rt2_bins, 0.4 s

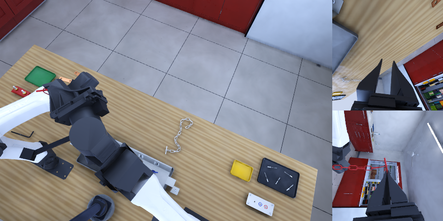R 188 120 1351, 59 81 6, -29 14 95, 2. L 328 240 932, 40 -8 -91, 78 55 30, 27. Camera 54 -198 1788, 42 14 -90, 42 -90 6

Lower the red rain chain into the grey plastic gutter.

0 128 128 128 128 128 128 255 128 128 128 128 128 128 162
